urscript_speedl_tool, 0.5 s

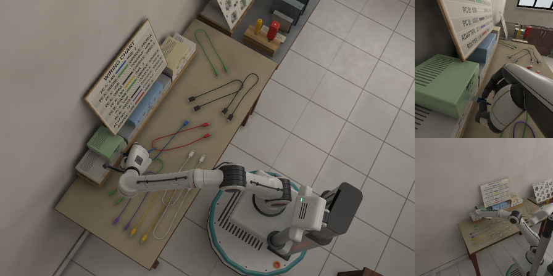R -265 1904 574, -40 88 26, 53 -1 85, 1, tips 25 50 155, 27 79 157, 9 64 89, -14 61 79, -31 59 72. Base. Camera 1973, 5 94 33, 100 -6 0

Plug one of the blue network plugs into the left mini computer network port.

speedl(in_tool([0.003, 0.005, 0.001, 0.01, 0.00, -0.03]), a=5)
rq_move(255)
set_thumb([-0.002, 0.000, -0.002])
set_index([0.000, 0.000, 0.000])
set_middle([0.000, 0.000, 0.000])
set_ring([0.000, 0.000, 0.000])
set_little([0.000, 0.000, 0.000])
set_base([0.000, 0.000, 0.000])
